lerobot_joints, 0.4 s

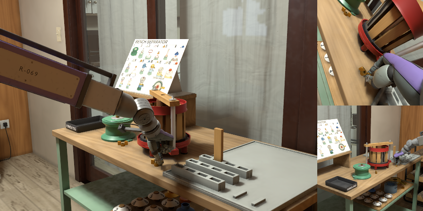R joints 4 65 87 28 -34 -59, 668 15 19, 8 -13 -99, 84 55 0, 0, tips 16 45 121, 16 61 122, 7 34 71, -8 29 64, -17 31 57. Torso joints 696. Base. Camera -13 -948 456, 56 80 -20, 82 -58 -2
{"j1.pos": 3.6, "j2.pos": 65.5, "j3.pos": 87.4, "j4.pos": 28.3, "j5.pos": -33.7, "j6.pos": -59.2, "grip.pos": 0, "thumb_x.pos": 15.8, "thumb_y.pos": 45.1, "thumb_z.pos": 121.1, "index_x.pos": 15.9, "index_y.pos": 60.9, "index_z.pos": 122.0, "middle_x.pos": 6.8, "middle_y.pos": 33.7, "middle_z.pos": 71.5, "ring_x.pos": -8.2, "ring_y.pos": 28.9, "ring_z.pos": 64.2, "little_x.pos": -17.4, "little_y.pos": 30.9, "little_z.pos": 56.7, "t1.pos": 695.7, "forward.pos": 0.0, "left.pos": 0.0, "turn_left.pos": 0.0}

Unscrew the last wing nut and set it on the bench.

{"j1.pos": 3.5, "j2.pos": 65.6, "j3.pos": 86.4, "j4.pos": 28.2, "j5.pos": -33.8, "j6.pos": -58.9, "grip.pos": 0, "thumb_x.pos": 15.8, "thumb_y.pos": 46.1, "thumb_z.pos": 121.1, "index_x.pos": 15.9, "index_y.pos": 59.9, "index_z.pos": 122.0, "middle_x.pos": 6.8, "middle_y.pos": 33.7, "middle_z.pos": 72.5, "ring_x.pos": -8.2, "ring_y.pos": 28.9, "ring_z.pos": 65.2, "little_x.pos": -16.7, "little_y.pos": 31.0, "little_z.pos": 57.4, "t1.pos": 695.7, "forward.pos": 0.0, "left.pos": 0.0, "turn_left.pos": 0.0}
